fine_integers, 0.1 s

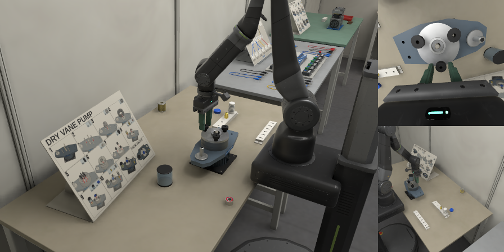R 394 49 152, -1 0 -100, 8 100 0, 36. Base. Camera -133 1116 799, 43 -76 -48, -87 -50 1
39403,4926,15192,-1329,-31309,-19,3647,0,0,0

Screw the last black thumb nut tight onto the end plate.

39478,4910,15214,1558,-31299,7,1547,4,3,-1
